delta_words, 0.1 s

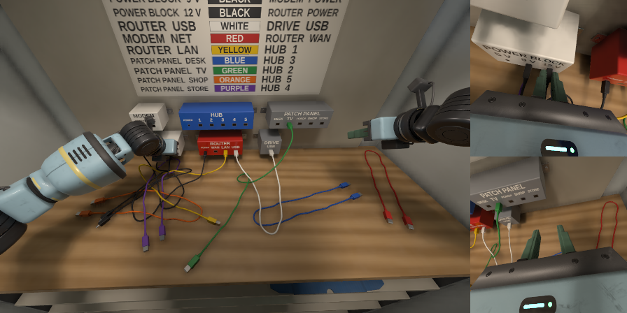R 351 258 402, -8 64 76, 100 1 10, 34. L -247 408 501, 0 77 64, 100 -2 2, 11. Base. Head 0 40. Camera 480, 0 64 76, 100 0 0

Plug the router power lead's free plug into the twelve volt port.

L tipaway 0 open 12
